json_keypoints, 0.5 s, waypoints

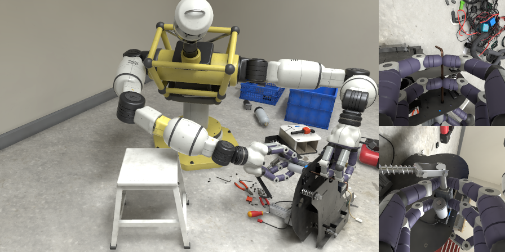R 600 533 347, -37 88 -29, -34 17 93, 12, tips 29 -15 234, 29 23 235, -29 28 234, -29 -31 234. L 739 701 384, 40 -11 -91, 73 -56 39, 0, tips 30 11 210, 29 -11 210, -29 -10 210, -29 12 210. Camera 1892 290 1221, -86 -15 -49, -18 98 2
{"right": {"points": [644.0, 426.5, 381.9, 605.3, 529.8, 332.0, 594.6, 535.2, 361.6], "thumb": [29.4, -14.7, 233.6], "index": [29.5, 22.8, 234.6], "middle": [-29.5, 27.9, 233.9], "ring": [-29.5, -31.3, 233.9]}, "left": {"points": [691.2, 713.9, 493.1, 746.5, 695.3, 387.7, 731.8, 706.5, 380.0], "thumb": [30.0, 10.8, 209.8], "index": [29.5, -10.8, 210.2], "middle": [-29.5, -9.5, 210.4], "ring": [-29.5, 11.7, 210.5]}}

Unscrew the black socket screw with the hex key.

{"right": {"points": [644.9, 426.8, 384.0, 604.1, 530.1, 337.5, 597.2, 533.8, 356.2], "thumb": [29.7, 7.4, 223.5], "index": [29.5, -23.2, 207.6], "middle": [-29.5, -5.1, 220.9], "ring": [-30.5, 6.7, 217.9]}, "left": {"points": [743.6, 673.3, 498.3, 743.4, 696.4, 380.1, 726.8, 706.9, 383.9], "thumb": [29.4, 1.4, 203.8], "index": [29.5, 6.2, 200.2], "middle": [-29.5, 6.0, 200.3], "ring": [-29.5, -6.3, 200.4]}}
